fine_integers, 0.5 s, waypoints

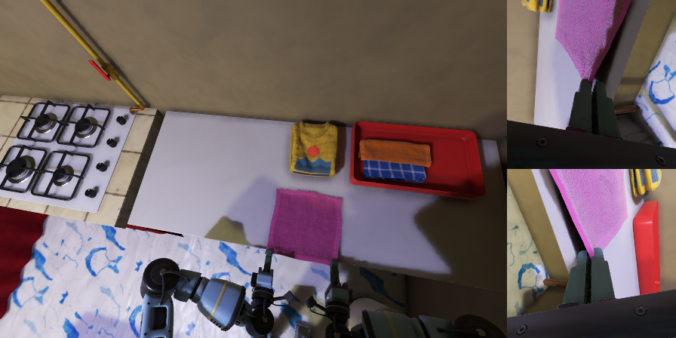R 454 -120 26, 90 0 -43, 43 -1 90, 3. L 459 99 25, 90 -1 -43, -43 1 -90, 3. Base. Camera 455 60 898, 34 15 -93, 14 -98 -11
45409,-12002,2647,15363,15184,9739,279,45871,9939,2485,-15120,15419,-9743,286,0,0,0

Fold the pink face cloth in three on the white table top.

45029,-12083,5037,17420,17236,7655,335,45376,10007,4844,-17202,17520,-7615,294,-4,-3,-1
